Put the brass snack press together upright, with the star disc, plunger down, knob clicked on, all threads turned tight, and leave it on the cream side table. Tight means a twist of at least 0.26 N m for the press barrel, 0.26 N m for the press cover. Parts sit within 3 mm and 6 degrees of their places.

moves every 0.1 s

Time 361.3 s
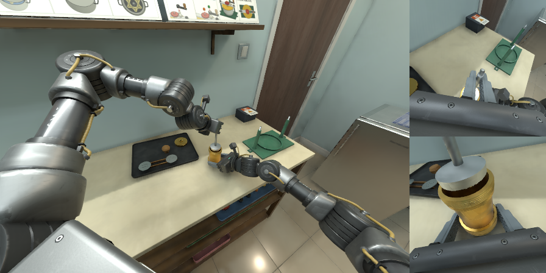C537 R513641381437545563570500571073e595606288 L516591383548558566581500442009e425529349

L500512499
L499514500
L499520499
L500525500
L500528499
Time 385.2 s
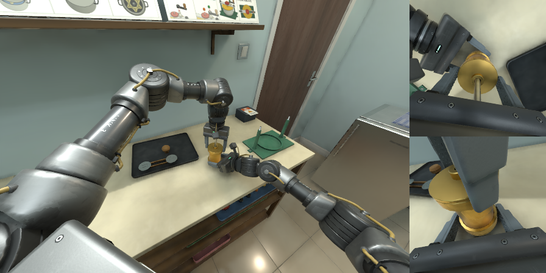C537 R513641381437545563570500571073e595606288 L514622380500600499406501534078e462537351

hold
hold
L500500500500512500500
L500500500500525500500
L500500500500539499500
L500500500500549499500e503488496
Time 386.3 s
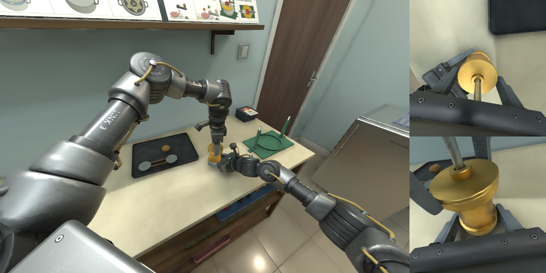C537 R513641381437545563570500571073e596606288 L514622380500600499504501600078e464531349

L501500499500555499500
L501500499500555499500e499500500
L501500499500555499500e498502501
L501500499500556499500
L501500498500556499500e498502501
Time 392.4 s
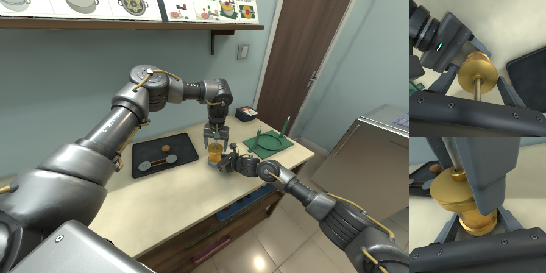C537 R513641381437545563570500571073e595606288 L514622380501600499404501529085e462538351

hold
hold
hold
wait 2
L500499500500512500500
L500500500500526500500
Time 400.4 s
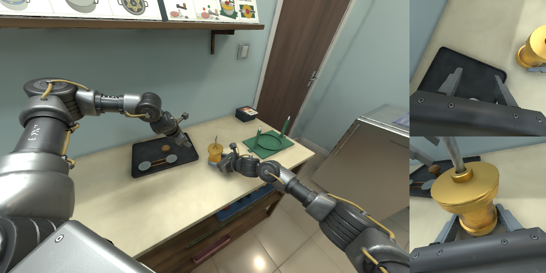C537 R513641381437545563571500570073e596607287 L475619393529579553561528426064e397545343

L458512508507473481500
L456512507507473481500
L455512505507474481500e462524471
L457511504507476481500
L464509503506481484500
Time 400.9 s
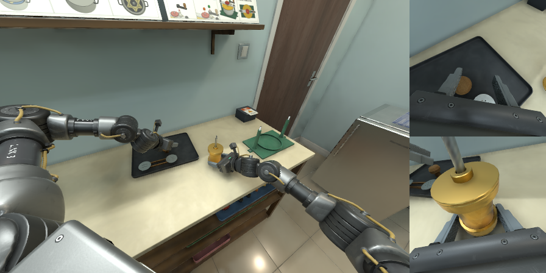C537 R513641381437545563571500570073e596607287 L453625396523563574593507465064e378558330

L475506501505487489500
L487503500
L497501500501498499500
hold
L501500500500500500500
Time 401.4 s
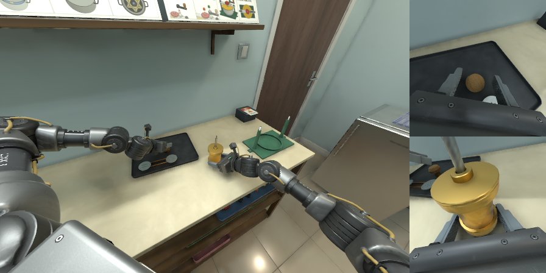C537 R513641381437545563571500570073e595607287 L446627396519557580597500477064e373562325

hold
hold
L501505501
L501512503
L501518504
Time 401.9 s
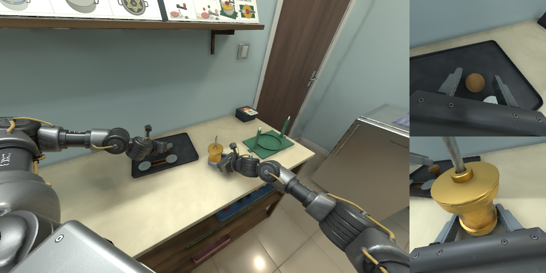C537 R513641381437545563571500570073e595607287 L446629397519557580597499477064e373563325

L501520503
L501518503
L501514502
L500507501
L500502500
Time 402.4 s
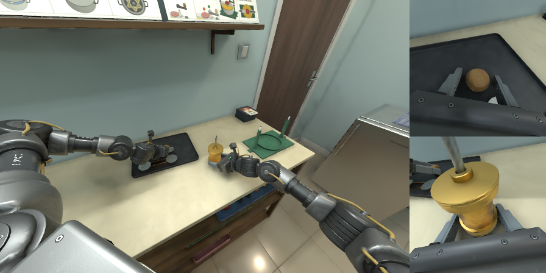C537 R513641381437545563571500570073e596607287 L446637398519558579597499477064e375566327

hold
L500500500500500500471
hold
hold
hold
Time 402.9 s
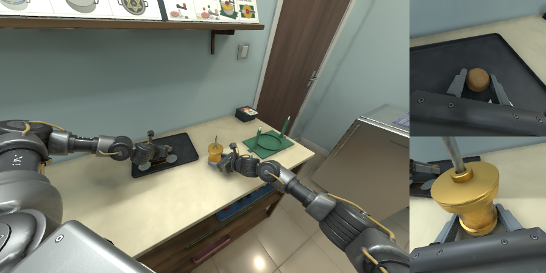C537 R513641381437545563571500570073e596607287 L446637398519558579597499477044e375566327

hold
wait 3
L503490500500501500500
L507480499
L518469496500502500500e505484507
L528465493500504500500e512480512
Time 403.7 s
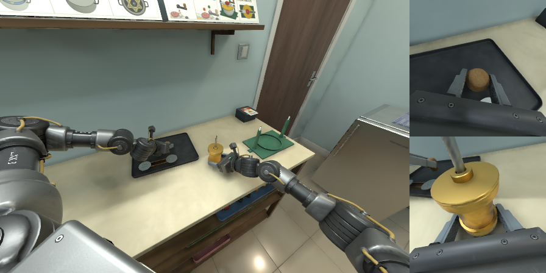C537 R514641381437545563571500570073e596607287 L451628397522557579597499474044e376563328

L538463491500505500500
L543465490499505501500
L546465489499506501500
L547467489500506500500
L547470489500506500500
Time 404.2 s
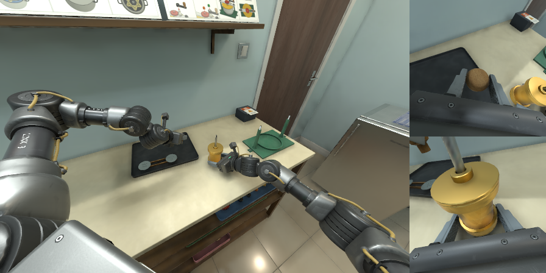C537 R513640381437545563571500570073e596606288 L473610392529557577594499465044e389550339

L549471489500506500500e547466522
L550472488500506501500
L551473488500506500500
L551476488500506500500
L551477488500506500500
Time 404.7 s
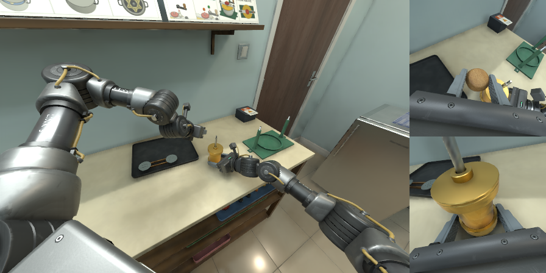C537 R513641381437545563571500570073e595607288 L498597386537557573589500455044e413535347

L550478488500506500500e546475504
L547480489500506500500e541478501
L533491492500504500500
L518502495
L506506498500501499500
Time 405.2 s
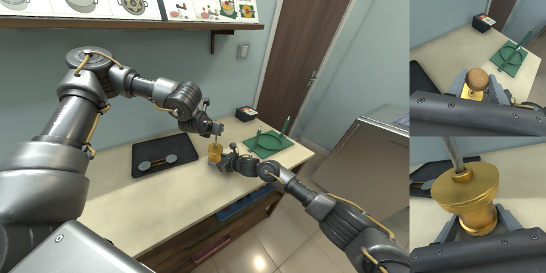C537 R513641381437545563571500570073e595607287 L515592382542557570586500449044e431527349

L502503499
L500501499500501500500
hold
hold
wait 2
L500502500
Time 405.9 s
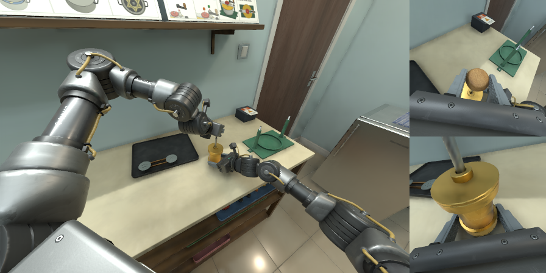C537 R513641381437545563571500570073e596607287 L516593382543557570585500448044e431528349

L500504501
L500505501
L500505500
L500505500
L500506500
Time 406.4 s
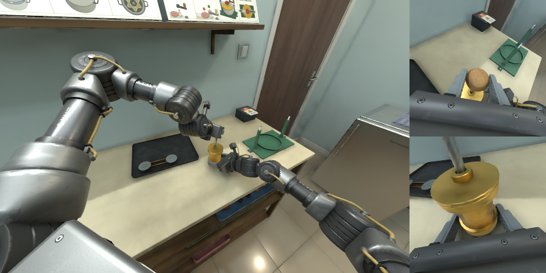C537 R513641381437545563571500570073e596607287 L516595382543557570585500448044e431530350

L500506500
L500507500
L500506500
L500506500
L500505500
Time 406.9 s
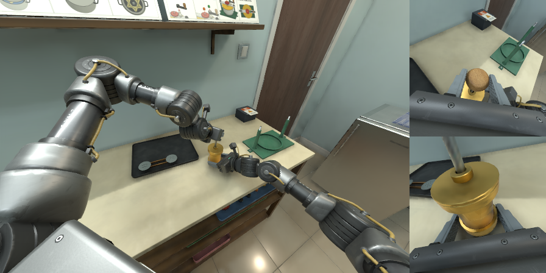C537 R513641381437545563571500570073e596607287 L516599382543557570585500448044e432532351

L500505500
hold
L500500500500500500500
hold
hold
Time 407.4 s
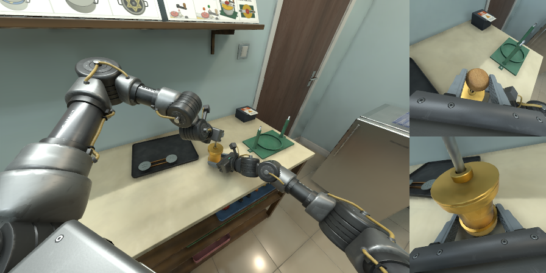C537 R513641381437545563571500570073e596607287 L516599382543557570585499448044e431533351

hold
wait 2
L500500500500500501500
R500500500500500500525 L500500500500500501530
hold
hold
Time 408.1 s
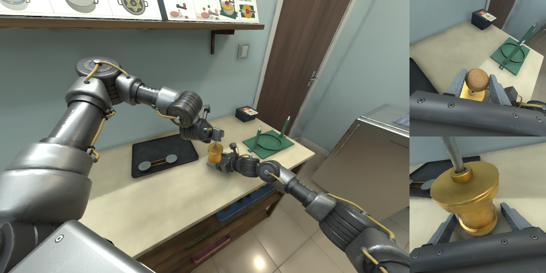C537 R513641381437545563571500570098e595607287 L516599382543557570586500448054e432533351

R500500500
hold
hold
R501499498 L499499498
R507497493 L495494492
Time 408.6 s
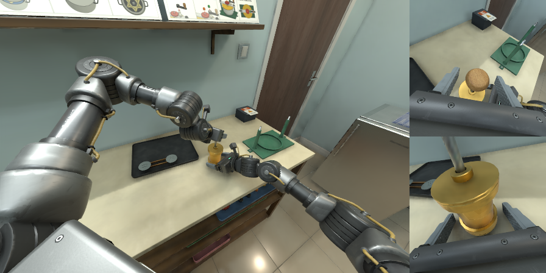C537 R514640380437545563571500570098e596607287 L515599382542557570586500448074e432532351

R514494487 L489488484
R522488479 L482482475
R527484473 L475479471
R529481471 L467479474
R528478472 L462481479e470473481
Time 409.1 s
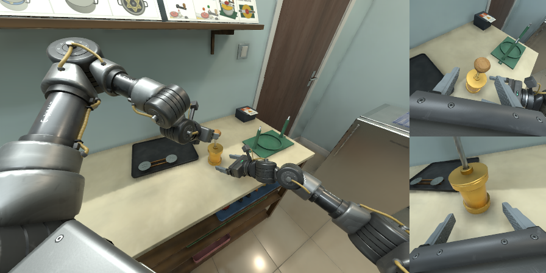C537 R526634369438545564571500570098e610606280 L503590370543557570585500448074e426523347

R527476474 L465487486499499500500e470476481
R526475475 L473491492e474485485
R522479479 L485495496e484494492
R516485485 L495498499e493498497
R508493493
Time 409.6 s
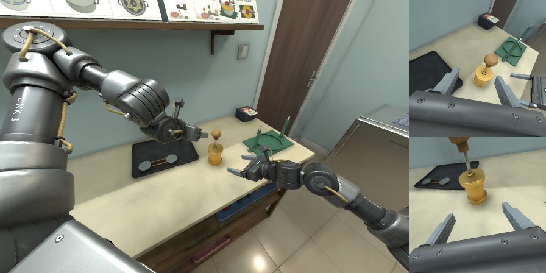C537 R536624359438545564571500570098e624601272 L494586367542557570586500448074e416516340

R503497498
R500499500
hold
hold
hold
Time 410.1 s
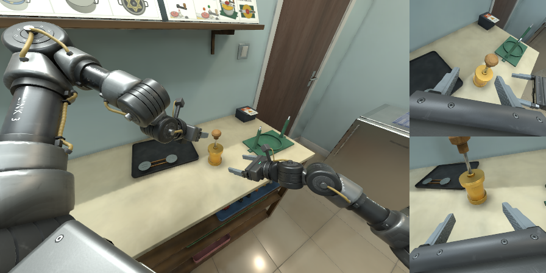C537 R537623358437545563571500570098e625601271 L494586367542558570586500449074e416516340

hold
hold
hold
hold
hold
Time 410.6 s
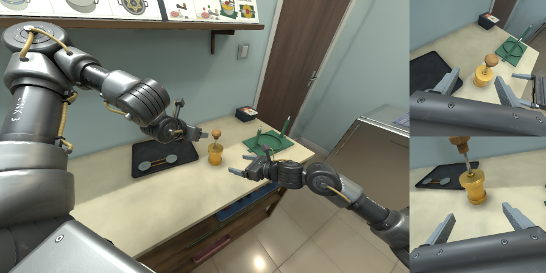C537 R537623358437545563571500570098e625600271 L494586367542558570586500449074e416516340

done
